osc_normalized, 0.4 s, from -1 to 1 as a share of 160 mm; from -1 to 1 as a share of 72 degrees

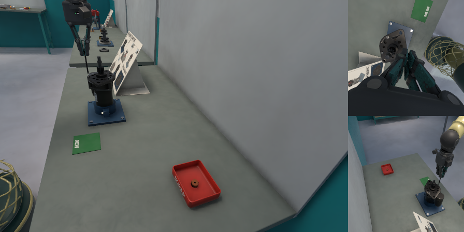R 686 -208 283, -1 0 -100, -99 15 1, 4. Base. Camera 608 -959 464, 47 70 -53, 86 -50 9

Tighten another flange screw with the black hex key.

[0.051, -0.069, 0.010, 0.005, 0.003, 0.498, 1.00, 0.000, 0.000, 0.000]
